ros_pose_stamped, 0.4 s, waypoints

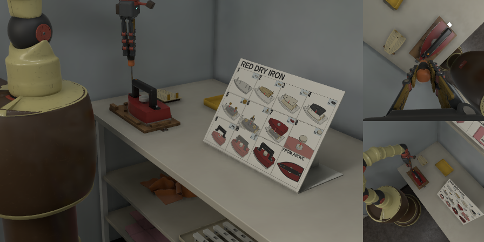R 464 85 243, 0 0 -100, -83 -56 0, 30. Base. Camera -667 -1412 701, 63 68 -37, 74 -68 1
pose: {position: {x: 0.4640, y: 0.0847, z: 0.2428}, orientation: {x: 0.885, y: -0.466, z: 0.002, w: 0.002}}
gripper: {position: 0.0305}
base: {forward: 0.0000, left: 0.0000, turn_left: 0.000}

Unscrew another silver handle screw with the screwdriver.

pose: {position: {x: 0.4663, y: 0.0845, z: 0.2435}, orientation: {x: 0.575, y: -0.818, z: 0.003, w: 0.001}}
gripper: {position: 0.0215}
base: {forward: 0.0002, left: -0.0001, turn_left: 0.000}
